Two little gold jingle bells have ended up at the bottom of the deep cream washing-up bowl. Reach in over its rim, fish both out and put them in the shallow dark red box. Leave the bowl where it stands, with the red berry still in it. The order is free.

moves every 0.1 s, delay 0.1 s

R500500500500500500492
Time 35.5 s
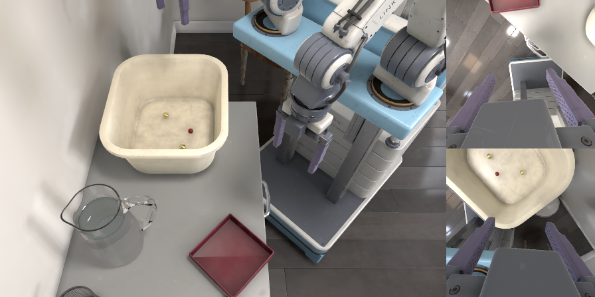C556 R469624433500600500429500571080e534538457 L536648345500600500429500570080e584541380

R499505499
R497514497500500500493
R495527495
R493540492500500500492
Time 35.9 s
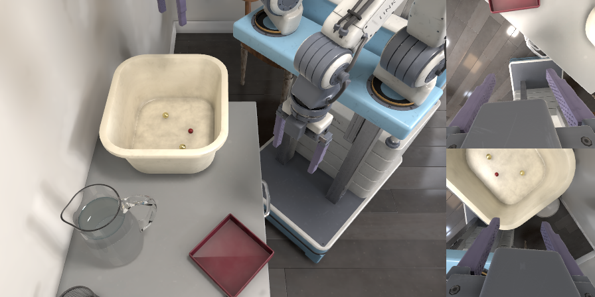C556 R468627432500600500429500571065e534538457 L536648345500600500429500570080e584541380

R491551490501500499500
R489560489501500499493
R488565488
R488568488501500499492
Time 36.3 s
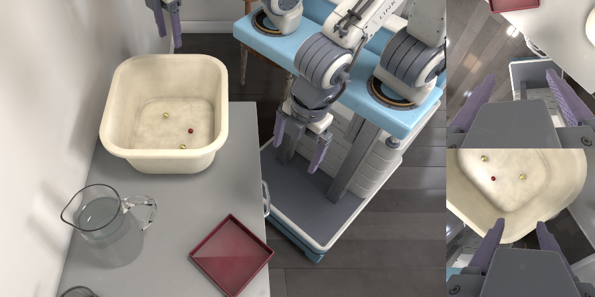C556 R465643429501600501429500571050e523539452 L536648345500600500429500570080e584541380

R488568487
R487568487
R487568487501500500500
R487568487
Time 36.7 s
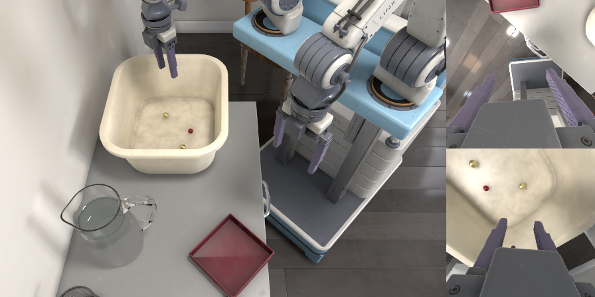C556 R461666425502600502429500571042e505545444 L536648345500600500429500570080e584541380

R488565487
R489559488500500500500
R491549491
R493538493
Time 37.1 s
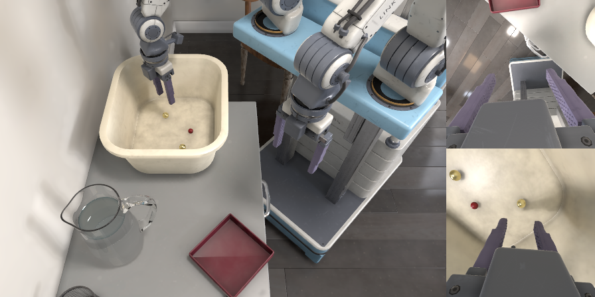C556 R457687421503600503429500571042e488557435 L536648345500600500429500570080e584541380

R496525496
hold
R499504499
hold
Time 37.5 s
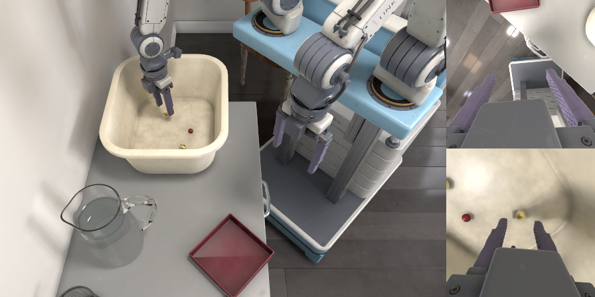C556 R456695419503600503429500571042e481564431 L536648345500600500429500570080e584541380

hold
R499509499500499499500
R498517499
R498522499
R499520499
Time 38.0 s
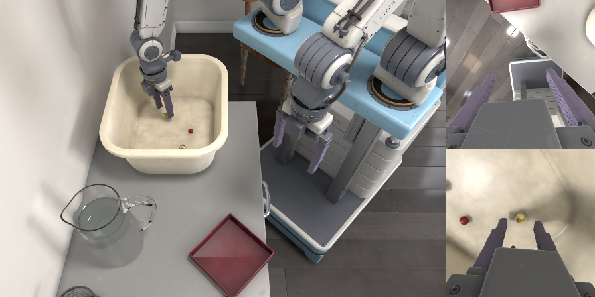C556 R455698419504600503429500570042e480566430 L536648345500600500429500570080e584541380

R500513500
R500507500
hold
R500500500500500500460
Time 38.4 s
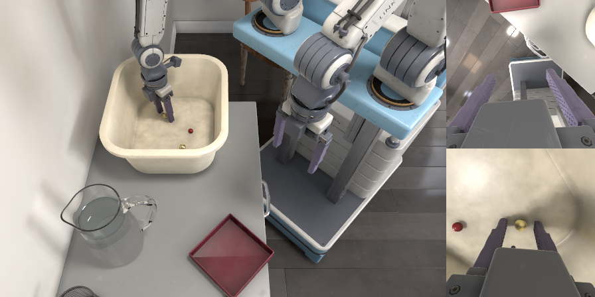C556 R455702419504600503429501570042e477570429 L536648345500600500429500570080e584541380

R500500500500500500460
R500500500500500500473
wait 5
R500490499 L502500500
R501480498 L504500500
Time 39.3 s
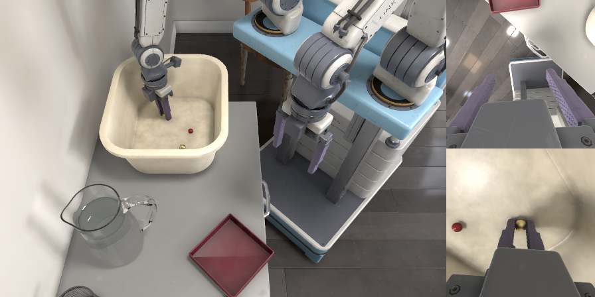C556 R455702419504600503429501570017e476570428 L536648345500600500429500570080e584541380

R502464495 L508500500
R504454491 L512499500
R508445482500500501500 L515499500
R512441474499500501500 L519499500
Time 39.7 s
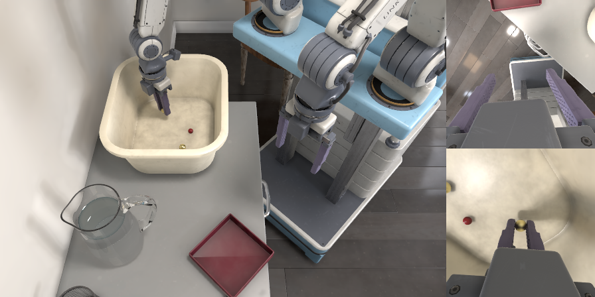C556 R455693417503600503429500570017e482564430 L538648345500600500429500570080e585541380

R516443464 L521500500
R519447457498499501500 L523500500
R521454449 L523500500
R524460445498499501500 L524500500
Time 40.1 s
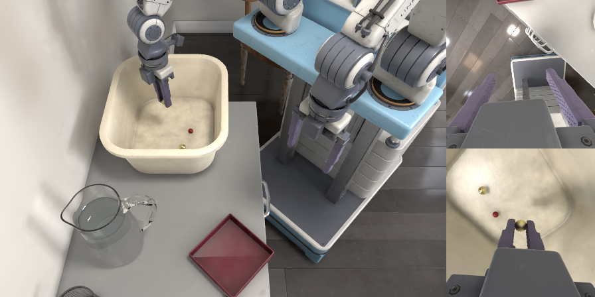C556 R460675407502600502429500570017e496553431 L544648345500600500429500570080e589540383

R525467441498499501500 L522500500
R527473438498499502500 L521500500
R527479436498499502500 L519500500
R528484434498500502500 L517500500
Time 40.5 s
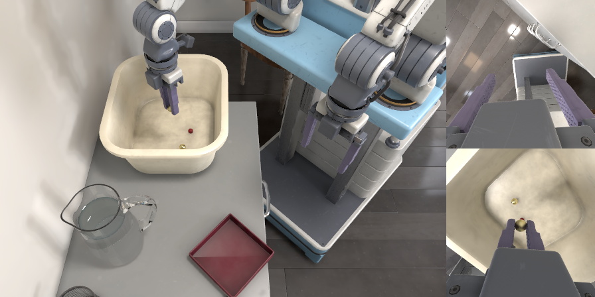C556 R468663389500600500428500569017e506550427 L552648345500600500429500570080e594539385

R528490434497499501500 L513500500
R529494433497499501500 L509500500
R529499433497499502500 L505500500
R528502433
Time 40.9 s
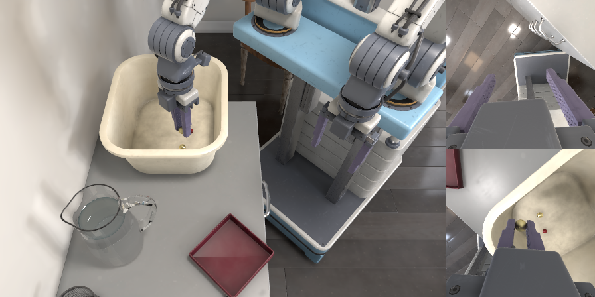C556 R478658365498600498427500568017e511553416 L557648345500600500429500570080e596539387

R528507434497499502500
R528511434
R528516435497499502500
R528521435
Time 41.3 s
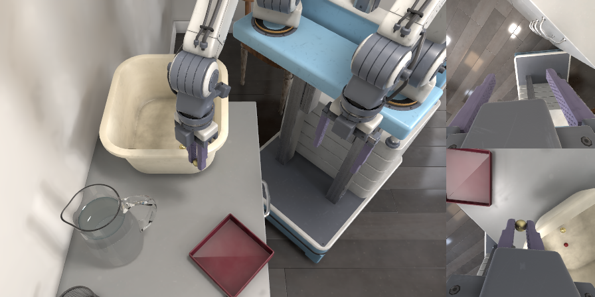C556 R486660346496600496427500568017e514559406 L557648345500600500429500570080e596539387

R526528438498499502500
R525534441
R523541446498499502500
R521547452
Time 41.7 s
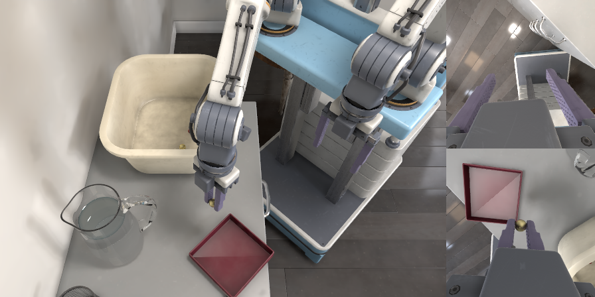C556 R496670323494600495426499567017e518578389 L557648345500600500429500570080e596539387

R516551462498500501500
R511551473
R506544484
R503534492
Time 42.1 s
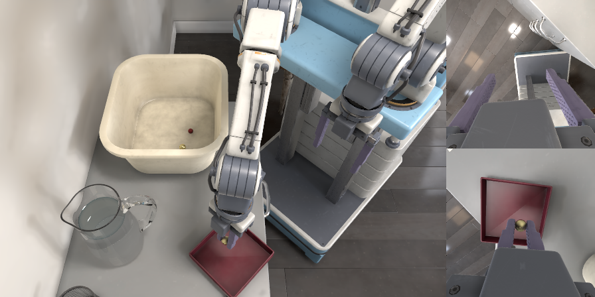C556 R501684311493600494426499567017e520591382 L557648345500600500429500570080e596539387

R501520497
R500510499
hold
hold
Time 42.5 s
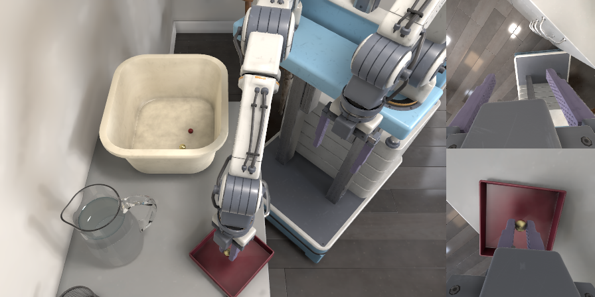C556 R502693309493599493426499567017e520598379 L557648345500600500429500570080e596539387

hold
hold
R500509500499500500500
R500518500
R500524500
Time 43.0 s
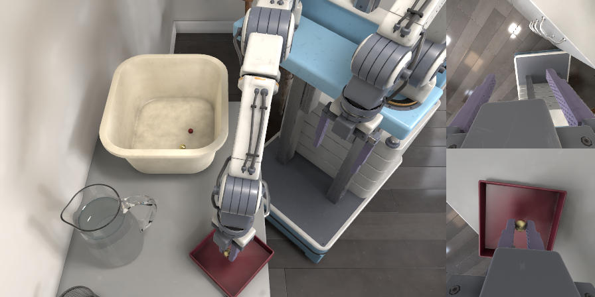C556 R502694309493599492426500567017e520599379 L557648345500600500429500570080e596539387

R500523500
R500517500
R500511500
R500505500500499500500
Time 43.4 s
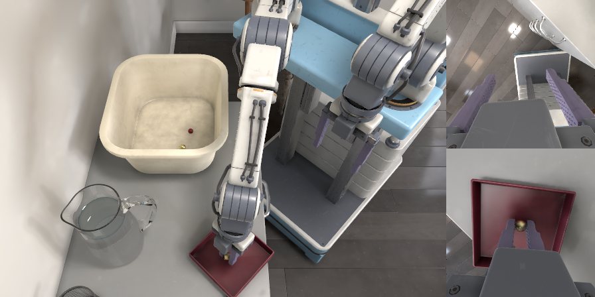C556 R502701309493599492426500567017e519603378 L557648345500600500429500570080e596539387

R500502500500499500525
hold
hold
hold
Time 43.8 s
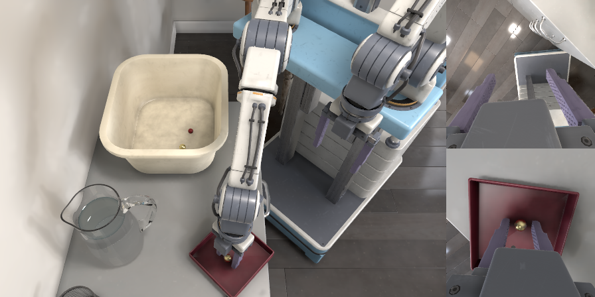C556 R502702309493599492425500567043e519604378 L557648345500600500429500570080e596539387

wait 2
R500491501
R499481503
R497467507
R495457514
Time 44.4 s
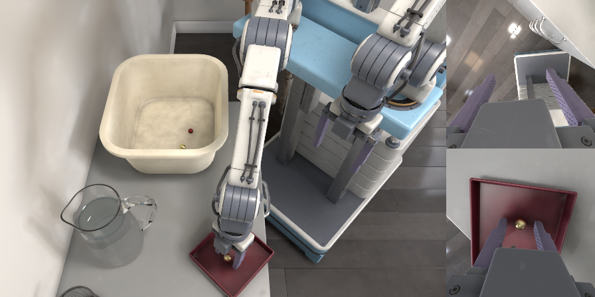C556 R502700309493599492425500566042e519602378 L557648345500600500429500570080e596539387

R491450523501500499500
R488446532
R484448540502500499500
R483450545502500499500
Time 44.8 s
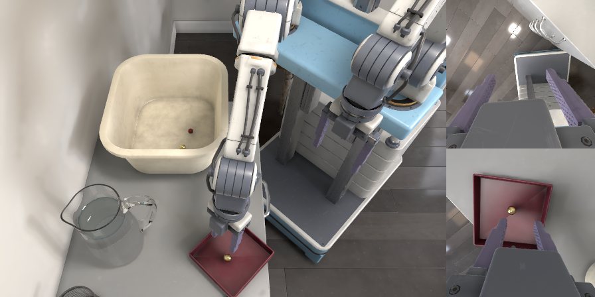C556 R499685316493599492425500566042e518587384 L557648345500600500429500570080e596539387

R481455549502500498500
R480460553502499498500
R478465556502499498500
R477469559503499498500
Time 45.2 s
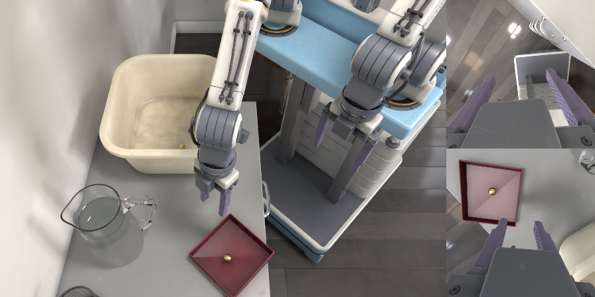C556 R493670331495600493425501566042e516569396 L557648345500600500429500570080e596539387

R476475561
R476480562503499498500
R475488564
R475495564503499499500
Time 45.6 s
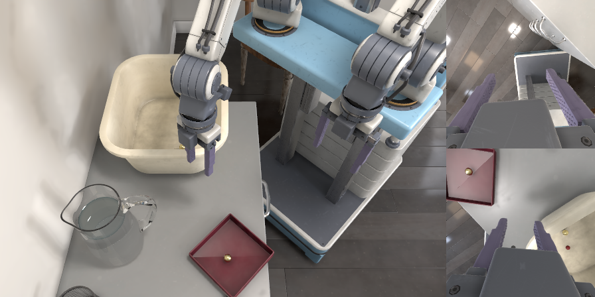C556 R486661350497600495424501565042e513557409 L557648345500600500429500570080e596539387

R475506564
R476516562502500499500
R478529557502500498500
R481539550502500498500
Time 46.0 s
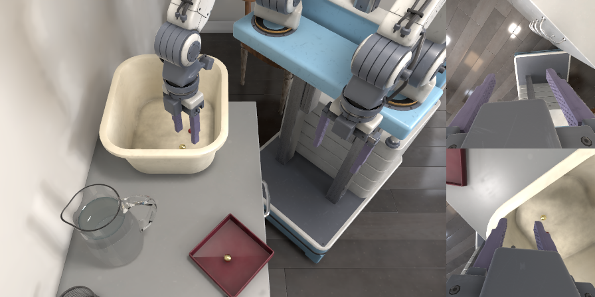C556 R477661371498600497424500565042e510551420 L557648345500600500429500570080e596539387

R485551541502499499500
R488557532502499499500
R492558522
R495554513
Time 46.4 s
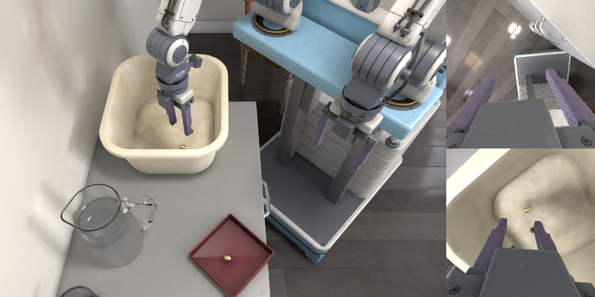C556 R471676385500600499423501564042e502555420 L557648345500600500429500570080e596539387

R498544507
R499534503
R500520501
hold
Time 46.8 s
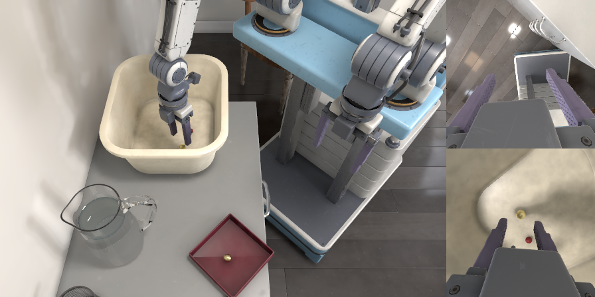C556 R470692389501600500423501564042e494563414 L557648345500600500429500570080e596539387

hold
R500500500
hold
hold
R500510500
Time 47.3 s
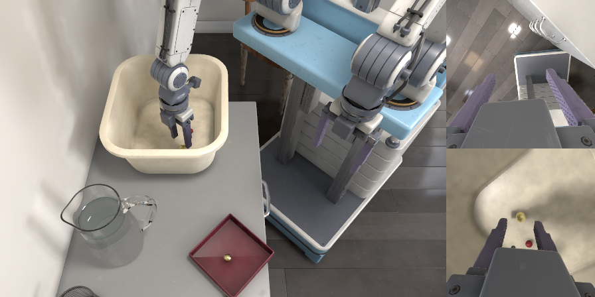C556 R470694389500600500423500564042e493565413 L557648345500600500429500570080e596539387

R500519500500500501500
R500525500
R500522500
R500514500
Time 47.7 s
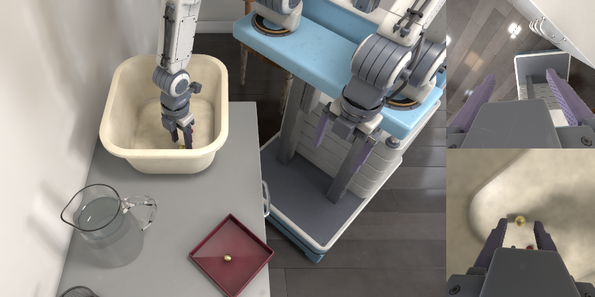C556 R470700389500600500423500564042e491568411 L557648345500600500429500570080e596539387

hold
R500502500
R500501500500500500460
R500500500500500500460
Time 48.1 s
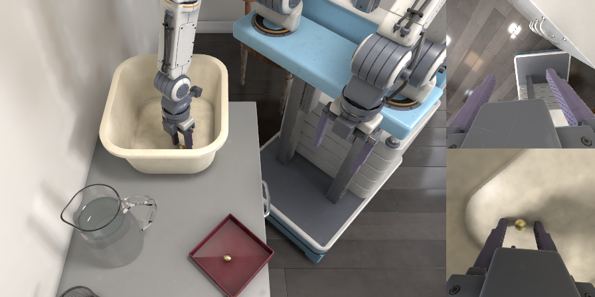C556 R470702389499600500423500564040e490571409 L557648345500600500429500570080e596539387

R500500500500500500475
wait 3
R500491500
R500481499
R501466498
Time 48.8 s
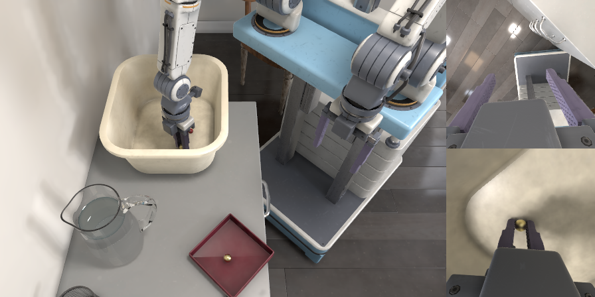C556 R470702389499600500423500564017e490571410 L557648345500600500429500570080e596539387

R502455497
R503444494
R505438490
R508436484
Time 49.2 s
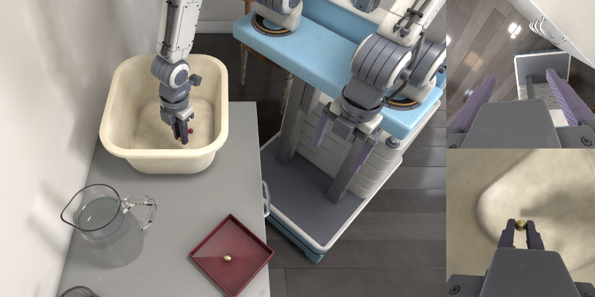C556 R470689388499600500423500564017e496562415 L557648345500600500429500570080e596539387

R512437478
R516442469
R520449461
R524461452
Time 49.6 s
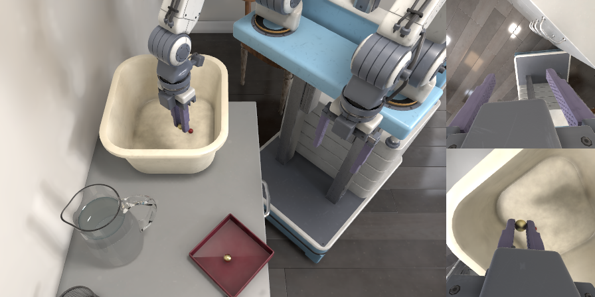C556 R474669381499600500423499564017e506552421 L557648345500600500429500570080e596539387

R527473446500500499500
R530487442
R531499440
R531509440
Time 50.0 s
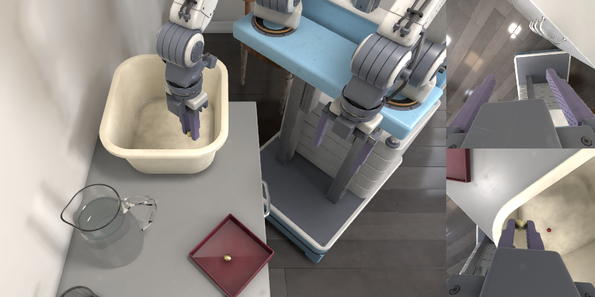C556 R482658365500600500423499564017e512552417 L557648345500600500429500570080e596539387

R530517441
R530524442
R529529444
R528534446
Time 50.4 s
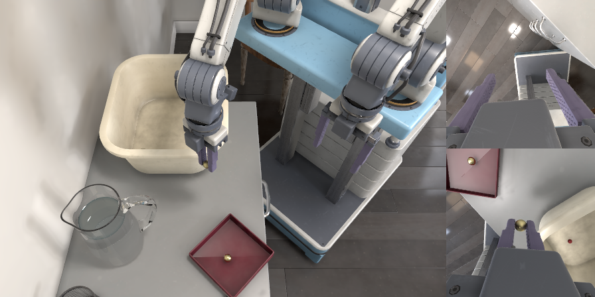C556 R493663343500600501423500564017e515564401 L557648345500600500429500570080e596539387

R526538448
R525542451
R523545454
R520545461
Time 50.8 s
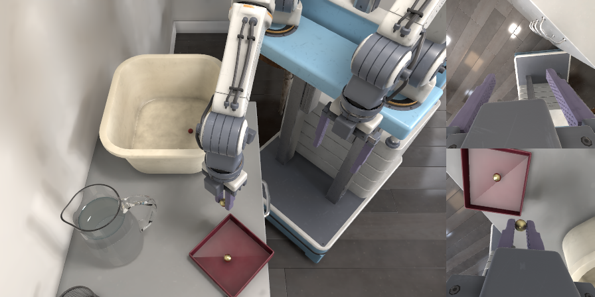C556 R501674328500600501423500564017e518575391 L557648345500600500429500570080e596539387

R517544468
R511537478
R507530487
R503518494
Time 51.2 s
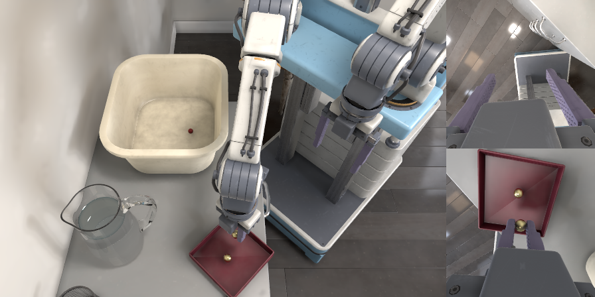C556 R507689317500600501423500564017e520594381 L557648345500600500429500570080e596539387

hold
R500503499
hold
hold
